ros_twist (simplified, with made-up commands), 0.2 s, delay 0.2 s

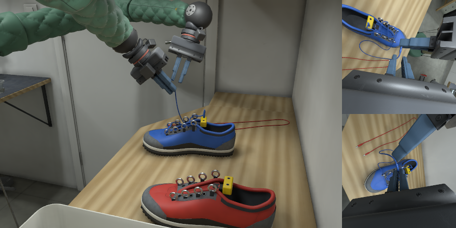R 724 255 187, 64 15 -76, 77 -10 63, 4. L 737 304 208, -28 -39 -88, -94 -8 33, 14. Base. Camera 862 -610 467, -15 91 -38, 99 15 -1

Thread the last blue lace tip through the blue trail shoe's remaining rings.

right_twist: {linear: {x: 0.000, y: 0.000, z: 0.000}, angular: {x: 0.00, y: 0.00, z: 0.00}}
right_gripper: {position: 0.000}
left_twist: {linear: {x: -0.015, y: -0.042, z: -0.046}, angular: {x: 0.02, y: 0.01, z: -0.04}}
left_gripper: {position: 0.014}
cmd_vel: {linear: {x: 0.000, y: 0.000}, angular: {z: 0.00}}
